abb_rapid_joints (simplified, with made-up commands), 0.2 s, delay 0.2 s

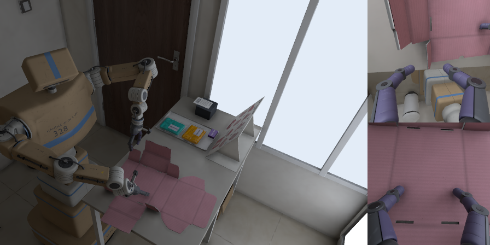R joints 84 -2 -93 32 -63 28 123, 501 -2 18, -5 58 -81, 100 9 1, 94, tips 0 -56 146, 0 55 147. L joints 112 35 -106 118 -66 12 -91, 357 180 99, 2 -20 -98, 8 -98 21, 54, tips 0 36 146, 0 -35 147. Torso joints 420. Base. Camera 1019 -741 1297, -29 69 -66, 88 47 10
T_ROB_R: MoveAbsJ [84.0,-2.2,-92.8,31.7,-62.6,28.2,122.9], v10, fine, tool0;
T_ROB_R: g_MoveTo 93.6;
T_ROB_R: Set_thumb [0.0,-55.5,146.2];
T_ROB_R: Set_index [0.0,54.6,146.8];
T_ROB_L: MoveAbsJ [112.3,35.3,-106.1,118.2,-66.4,12.3,-90.8], v10, fine, tool0;
T_ROB_L: g_MoveTo 54.1;
T_ROB_L: Set_thumb [0.0,35.7,146.0];
T_ROB_L: Set_index [0.0,-35.0,147.0];
Set_torso [419.9];
Set_base [0.0,0.0,0.0];

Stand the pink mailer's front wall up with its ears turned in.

T_ROB_R: MoveAbsJ [82.4,-2.2,-92.3,32.2,-61.2,25.5,122.9], v40, fine, tool0;
T_ROB_R: g_MoveTo 96.2;
T_ROB_R: Set_thumb [0.0,-55.1,147.1];
T_ROB_R: Set_index [0.0,57.8,147.0];
T_ROB_L: MoveAbsJ [111.9,34.7,-106.5,118.2,-65.9,11.6,-90.3], v20, fine, tool0;
T_ROB_L: g_MoveTo 48.7;
T_ROB_L: Set_thumb [0.0,30.7,146.0];
T_ROB_L: Set_index [0.0,-30.0,147.0];
